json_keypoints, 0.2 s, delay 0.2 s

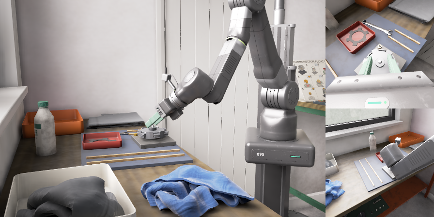R 394 -445 81, -20 -73 -65, -97 26 0, 40. Camera 1455 -118 312, -95 -26 -16, -26 97 -1
{"arm": {"points": [417.3, -356.8, 159.5, 422.8, -452.3, 81.0, 364.7, -436.9, 81.3]}}

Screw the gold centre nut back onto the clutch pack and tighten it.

{"arm": {"points": [403.3, -400.2, 193.8, 411.2, -473.8, 96.2, 362.9, -464.1, 97.5]}}
